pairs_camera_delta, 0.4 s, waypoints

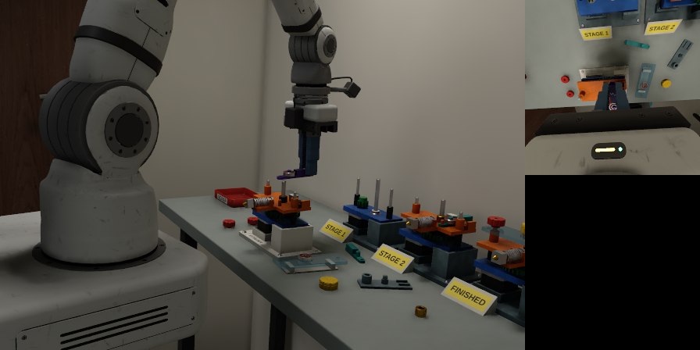R 86 -14 1054, -2 98 22, 47 20 -86, 11. Base. Camera 349, 5 -98 -20

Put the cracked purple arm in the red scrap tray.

position x=-42 y=-15 z=+104 rotation rx=+0.0 ry=-25.6 rz=-4.9 grip=-11
